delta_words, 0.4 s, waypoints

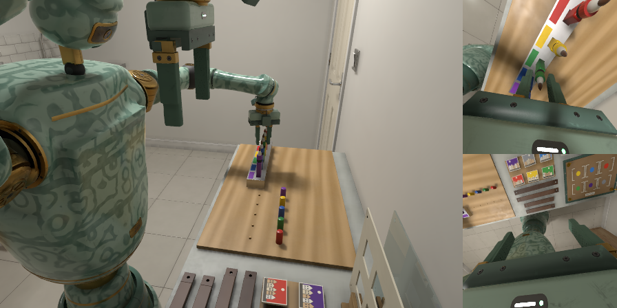R -57 113 398, 0 100 0, -20 0 -98, 110. L 119 458 1065, 0 100 0, 99 0 12, 30. Base. Camera 590, 0 43 90, 100 1 0

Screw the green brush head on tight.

R right 0 L right 0 ccw 51 B500500500
